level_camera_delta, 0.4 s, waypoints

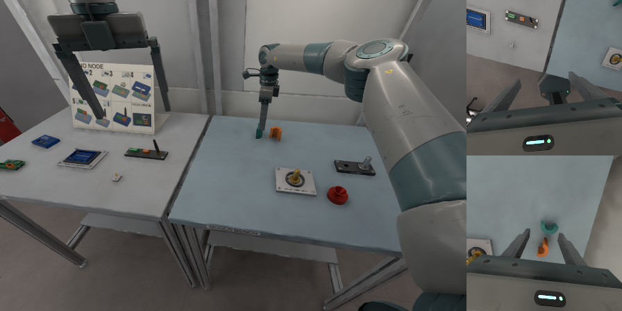R 129 434 701, 0 100 -1, 21 1 98, 75. L -217 197 374, 0 100 0, 97 0 25, 128. Camera 518, 0 67 74, 100 0 0

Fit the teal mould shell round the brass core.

R495508512501507500500 L500500500500500500500
